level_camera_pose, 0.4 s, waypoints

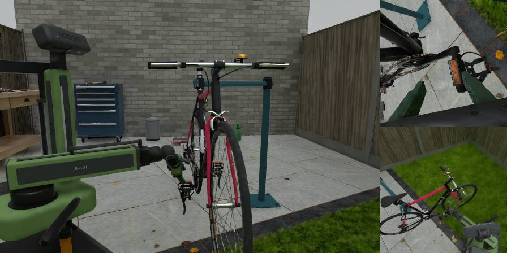R -35 503 1326, 28 70 66, 5 68 -73, 71. Camera 993, 0 17 99, 100 0 0
R491626581528570566505568427071

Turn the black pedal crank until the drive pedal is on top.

R491635581528568567505569428071
